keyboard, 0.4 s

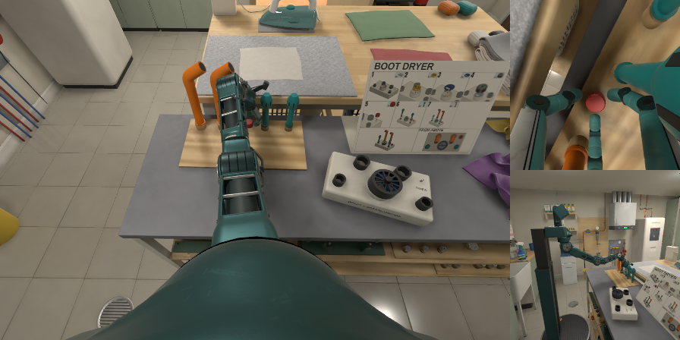R -24 619 630, 17 98 12, -6 13 -99, 44, tips 0 -31 152, 26 15 153, -26 15 153. Base. Camera 1455, 0 84 55, 100 0 0

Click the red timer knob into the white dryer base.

> d1 f7 k3 e3 j3 x11 thumb 0 8 -1 index -5 -3 0 middle 5 -3 0
